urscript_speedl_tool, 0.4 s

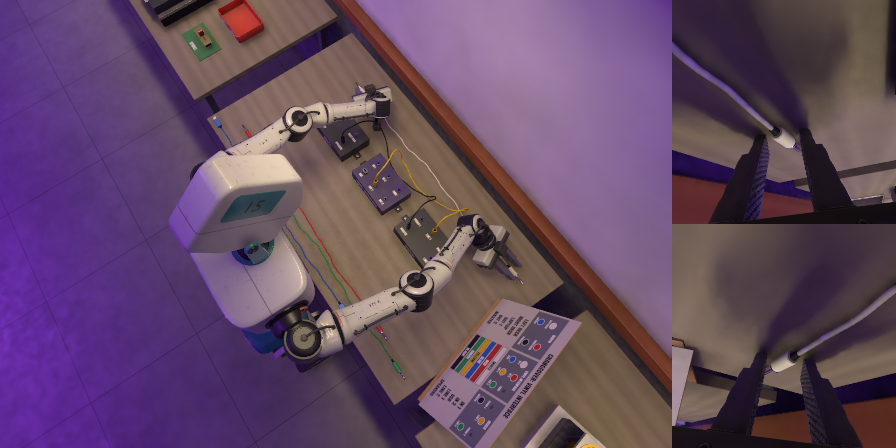R 474 1442 300, 64 67 -38, 51 0 86, 36. L 11 1442 985, -20 67 71, -96 0 -27, 33. Base. Camera 1459, -6 95 31, 100 6 0

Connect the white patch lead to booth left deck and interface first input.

speedl(in_tool([0.000, -0.001, -0.001, 0.00, 0.00, 0.00]), a=5) # right
rq_move(255) # right
speedl(in_tool([0.003, 0.000, 0.000, 0.00, -0.01, 0.00]), a=5) # left
rq_move(255) # left
set_base([0.000, 0.000, 0.000])
